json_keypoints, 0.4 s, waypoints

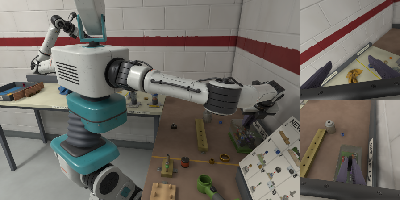R 502 -541 118, 46 33 -82, 58 -82 0, 13. L 359 481 467, 88 15 -45, 4 -97 -25, 128. Base. Camera -379 -713 564, 69 62 -38, 66 -75 -2
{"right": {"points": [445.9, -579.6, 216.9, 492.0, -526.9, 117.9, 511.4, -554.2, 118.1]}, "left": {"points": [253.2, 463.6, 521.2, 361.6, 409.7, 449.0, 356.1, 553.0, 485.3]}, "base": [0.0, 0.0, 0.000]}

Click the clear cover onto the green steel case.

{"right": {"points": [445.5, -578.7, 215.9, 495.4, -531.5, 117.0, 507.0, -547.9, 117.0]}, "left": {"points": [252.9, 463.9, 521.2, 361.3, 409.9, 449.0, 355.8, 553.3, 485.3]}, "base": [-0.1, 0.0, 0.000]}
